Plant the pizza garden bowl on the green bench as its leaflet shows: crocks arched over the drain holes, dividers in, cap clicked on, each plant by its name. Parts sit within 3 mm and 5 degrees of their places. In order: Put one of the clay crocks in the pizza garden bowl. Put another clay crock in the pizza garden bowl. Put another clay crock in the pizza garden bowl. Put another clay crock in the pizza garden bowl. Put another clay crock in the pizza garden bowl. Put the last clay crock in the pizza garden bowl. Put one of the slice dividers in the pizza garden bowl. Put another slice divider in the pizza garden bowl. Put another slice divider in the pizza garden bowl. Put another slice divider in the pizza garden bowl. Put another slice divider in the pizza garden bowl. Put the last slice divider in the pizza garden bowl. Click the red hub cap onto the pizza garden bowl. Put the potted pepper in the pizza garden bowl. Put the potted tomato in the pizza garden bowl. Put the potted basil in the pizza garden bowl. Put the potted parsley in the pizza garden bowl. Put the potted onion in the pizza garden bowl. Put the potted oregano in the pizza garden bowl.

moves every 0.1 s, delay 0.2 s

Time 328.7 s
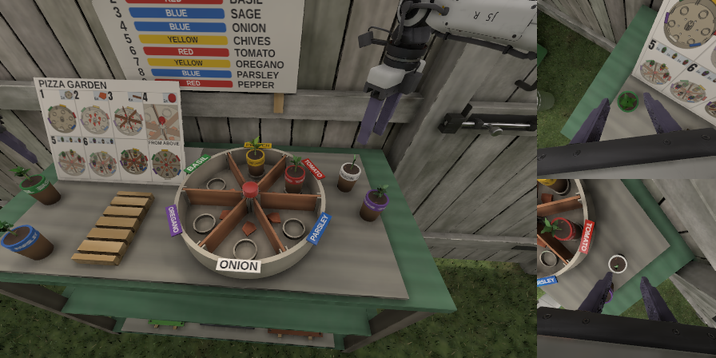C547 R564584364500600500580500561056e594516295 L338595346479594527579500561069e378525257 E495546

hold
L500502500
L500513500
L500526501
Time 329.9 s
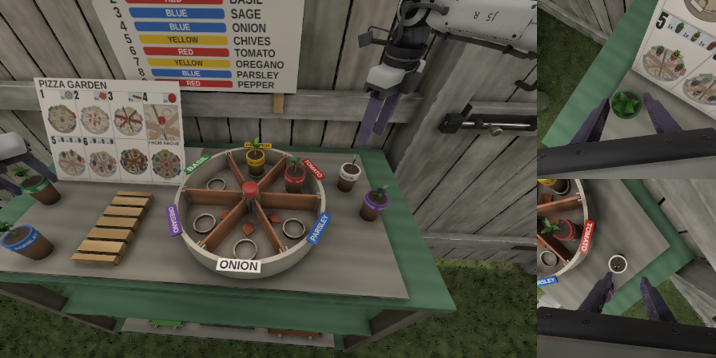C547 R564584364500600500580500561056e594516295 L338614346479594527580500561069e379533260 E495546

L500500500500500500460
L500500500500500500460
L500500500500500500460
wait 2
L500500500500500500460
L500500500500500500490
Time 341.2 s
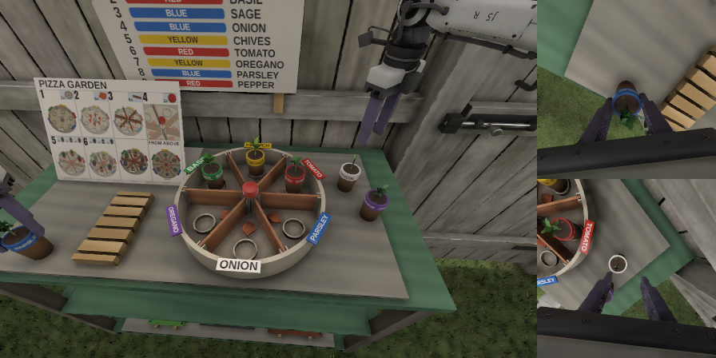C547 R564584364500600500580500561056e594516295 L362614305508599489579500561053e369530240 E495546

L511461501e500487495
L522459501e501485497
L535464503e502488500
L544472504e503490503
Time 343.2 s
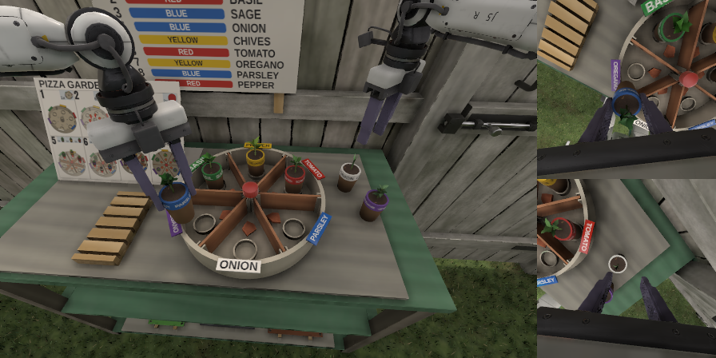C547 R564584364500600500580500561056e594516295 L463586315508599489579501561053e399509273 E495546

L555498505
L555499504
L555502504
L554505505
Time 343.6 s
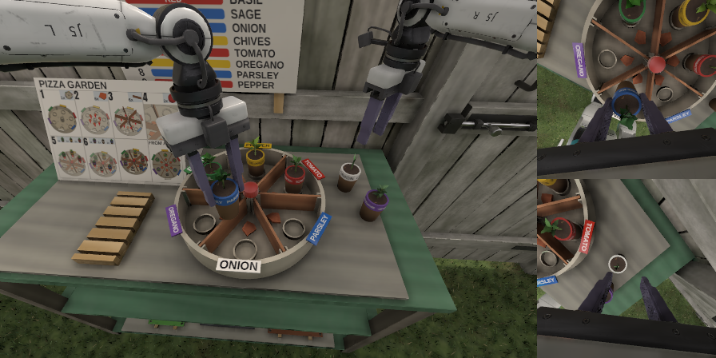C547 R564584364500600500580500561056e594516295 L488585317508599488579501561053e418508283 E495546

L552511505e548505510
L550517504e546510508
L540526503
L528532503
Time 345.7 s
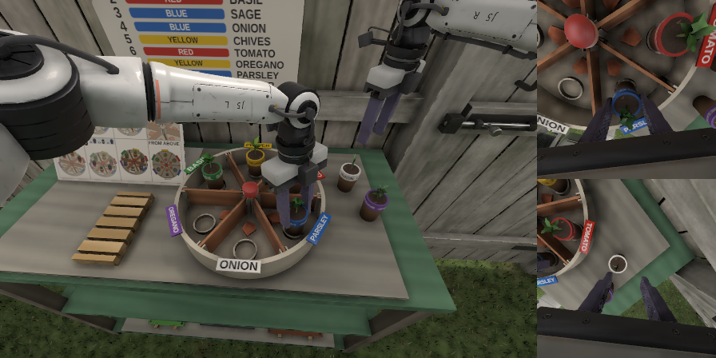C547 R564584364500600500580500561056e594516295 L516609320509599489579500561053e447523291 E495546

hold
hold
hold
hold
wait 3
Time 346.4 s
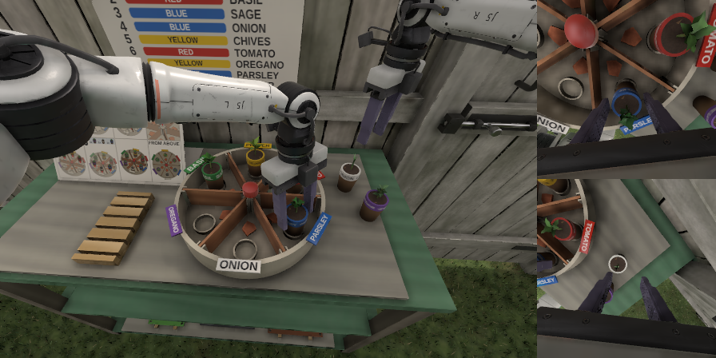C547 R564584364500600500580500561056e594516295 L516609320509599489579500561069e447523291 E495546

R500500500500500500513 L500486500
R499502500 L500471500
R495509497 L500460500
R490518495 L499458500
R488527494 L495464499
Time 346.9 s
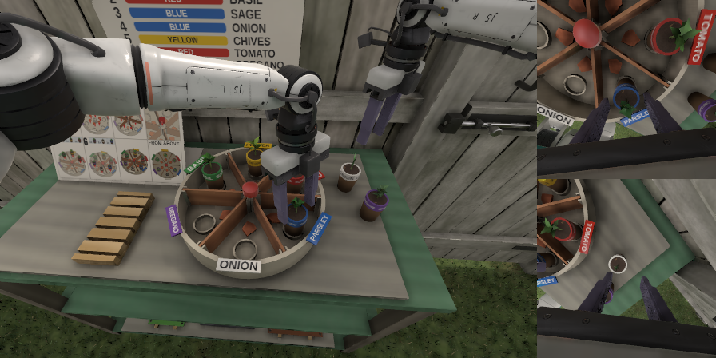C547 R563587364500600500580500561069e594517295 L516596320509599489579500561069e446517290 E495546

R488532495 L489472497
R492536496 L476481494500500501500
R495536498500500500500 L462489492501500501500
R498533499 L452496490502500501500
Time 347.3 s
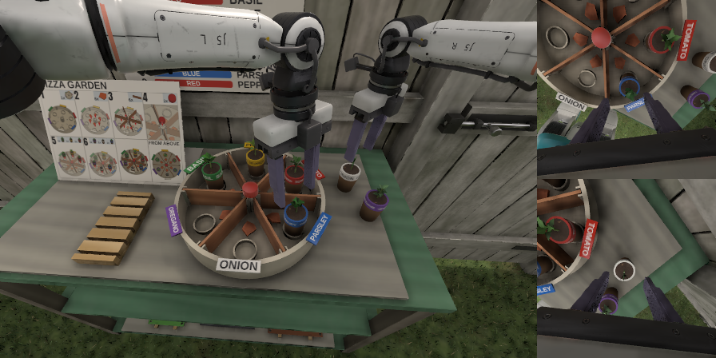C547 R559599362500600500580500561069e595522296 L510586318508599490579500561069e440510288 E495546

R499529500 L447499488501500502500
R500523500 L446500488501500502500
R500516500 L447500488501500502500e454492481
R500508500 L446500488501500502500
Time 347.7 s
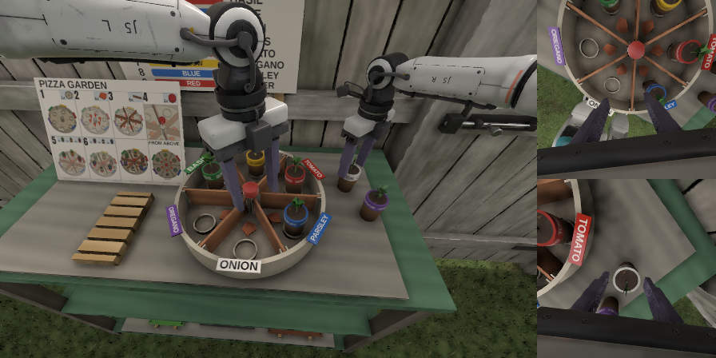C547 R558612361500600500580500561069e594528297 L488585313506600493579499561069e419506282 E495546

L446500488501500502500
L446501488501500502500
L447500488501501502500
L447500488501500502500
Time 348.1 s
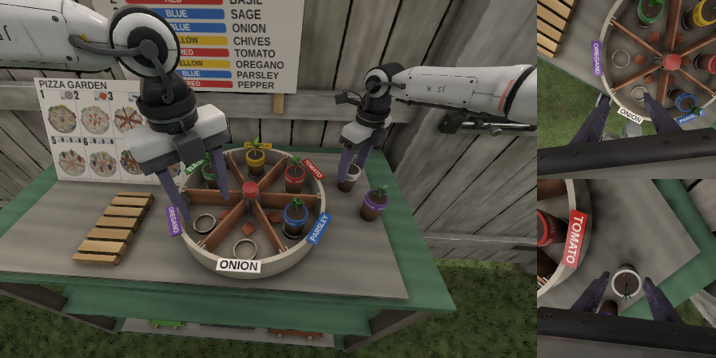C547 R559614361500600500580500561069e594528298 L462585307504600496579499561069e399505271 E495546

L446500488501500502500
L446500488501500502500e466508463
L447500488501500502500e469509462
L450500489501500502500
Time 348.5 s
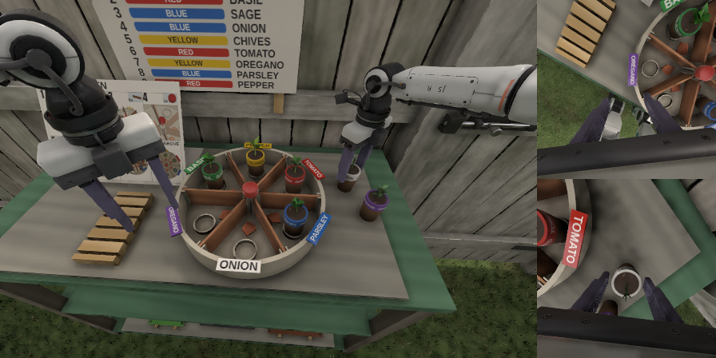C547 R559614361500600500580500561069e594528298 L441584302503600498579499561069e382508255 E495546

L455500490501500502500
L464500492501500502500
L474500494
L486500497
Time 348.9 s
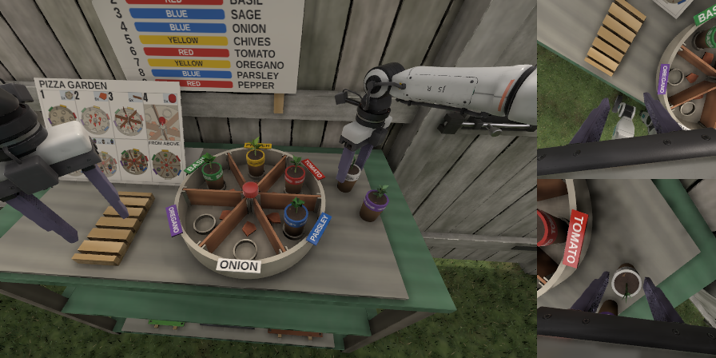C547 R559614361500600500580500561069e594529298 L422585297501600500579499561069e372515240 E495546

L495500500500500501500
hold
hold
R500500500500500500460
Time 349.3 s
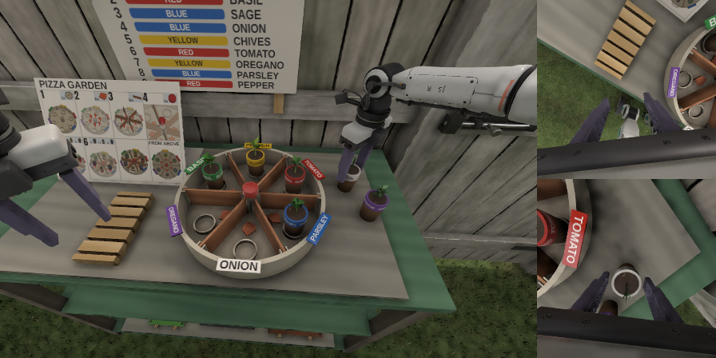C547 R559614361500600500580500561069e594528298 L418585296500600500579500561069e371517238 E495546

R500500500500500500460
R500500500500500500460
hold
R500500500500500500460
R500500500500500500490
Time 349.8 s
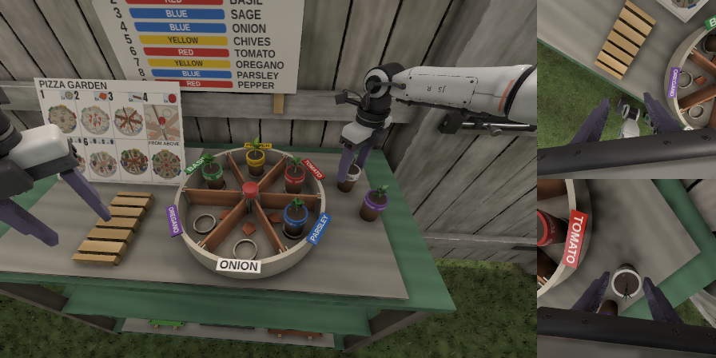C547 R559614361500600500580500561053e594528298 L418585296500600500579500561069e371516238 E495546

R500500500500500500490
R500500500500500500490
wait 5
R500486500
R500471500
R497458499e500479496
R494452495e499475495
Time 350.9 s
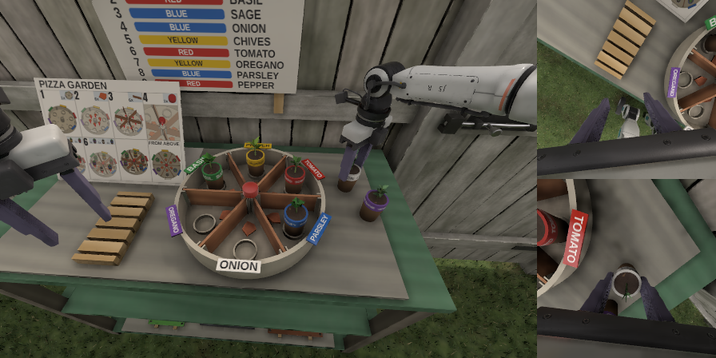C547 R559608361500600500580500561053e595526297 L418585296500600500579500561069e371516238 E495546

R488450491
R482453486
R475460481
R469466477
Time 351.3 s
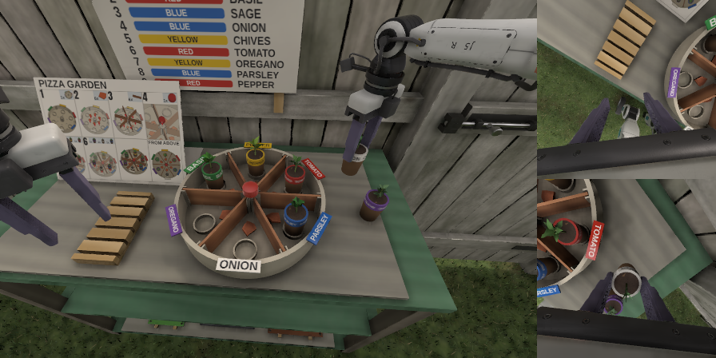C547 R555589358500600500580500561053e595515294 L418584296500600500579500561069e371516238 E495546

R464473473
R461479470
R460485469e488484499
R459489469e485485500
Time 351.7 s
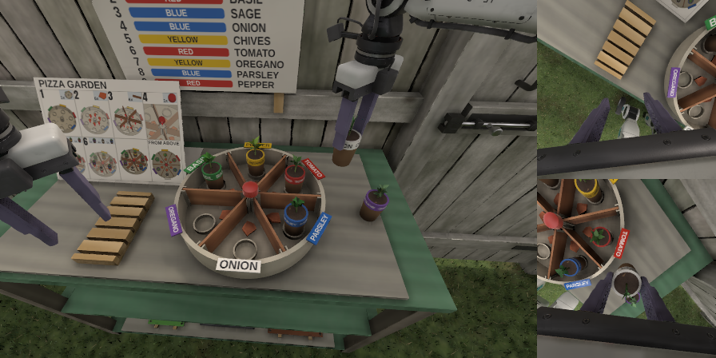C547 R541575348500600501580500561053e592507293 L418584296500600500579500561069e371516238 E495546

R458493469e483488501
R458496468
R458498468
R458501468
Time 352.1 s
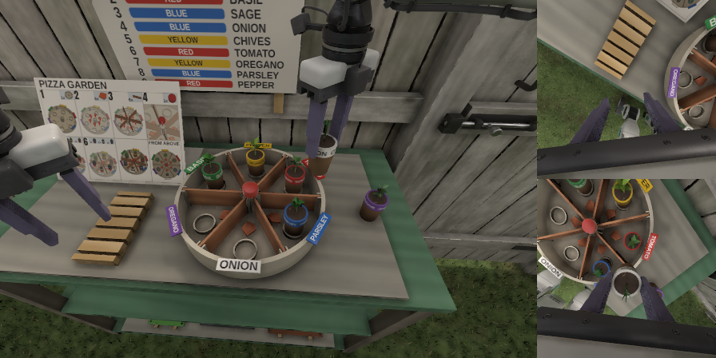C547 R521571332500600500580499561053e585502293 L418585296500600500579500561069e371516238 E495546

R458506468
R459510469
R461517470
R464524473e470501505
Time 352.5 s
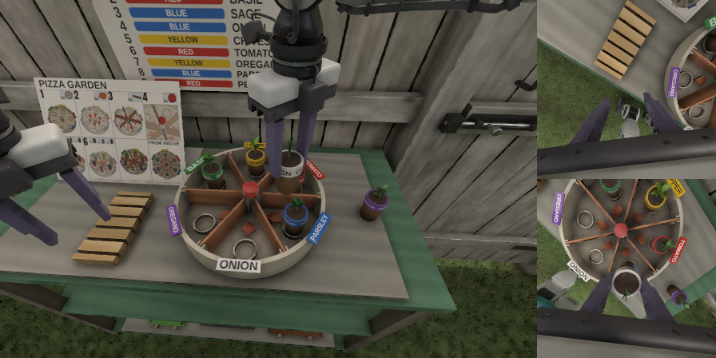C547 R502573317501600500580499561053e573499294 L418584296500600500579500561069e371516238 E495546

R470533477
R476539482
R484542488
R491541494
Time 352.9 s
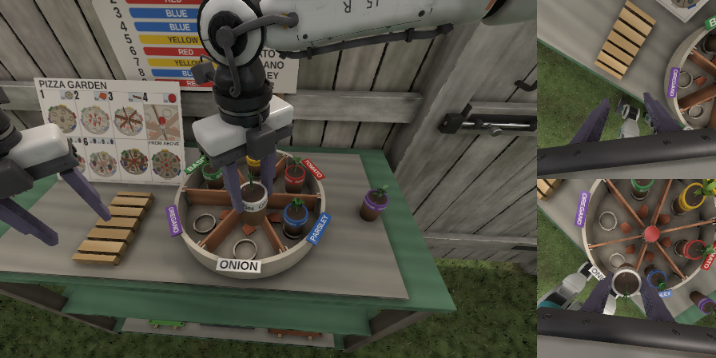C547 R489588307500600500580500561053e561502297 L419585296500600500579500561069e371516238 E495546

R496533497
R499524499
R500513500
hold
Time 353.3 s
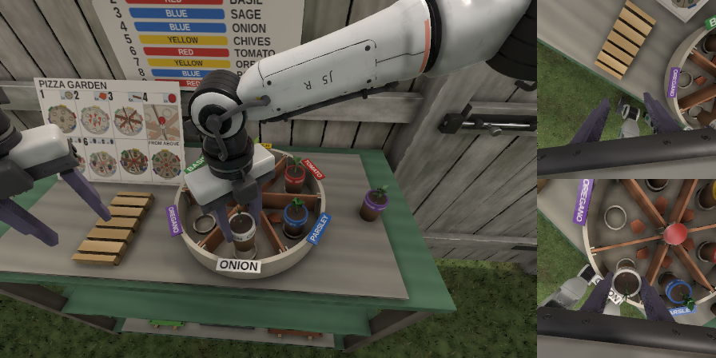C547 R487602305500600500580500561053e557509300 L418585296500600500579500561069e371516238 E495546

hold
hold
R500506500
R500512499
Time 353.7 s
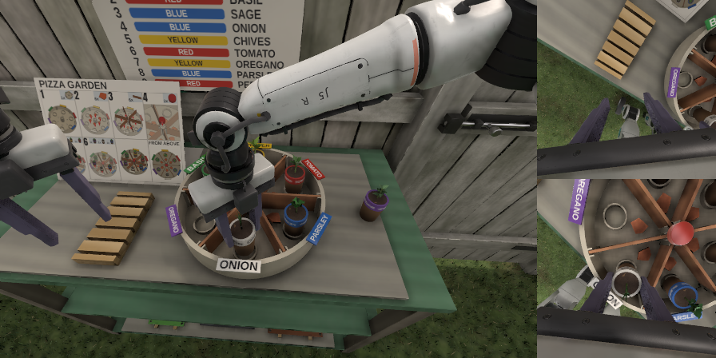C547 R487604305500600500580500561053e557510300 L418585296500600500579500561069e371516238 E495546

R500514499
R500511500
R501506500
hold
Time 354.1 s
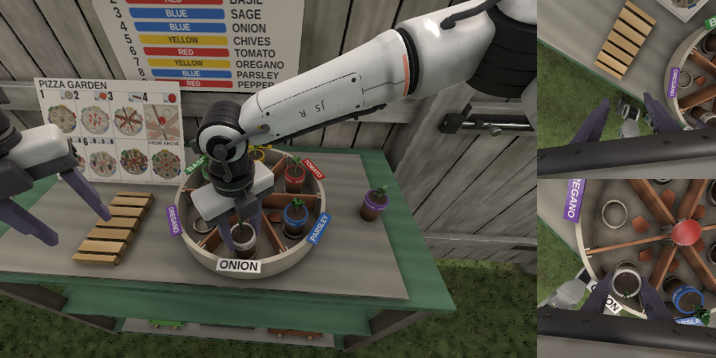C547 R487609305500600500580500561053e556512301 L418585296500600500579500561069e371516238 E495546

hold
hold
R499500500500500500516
hold
R500500500
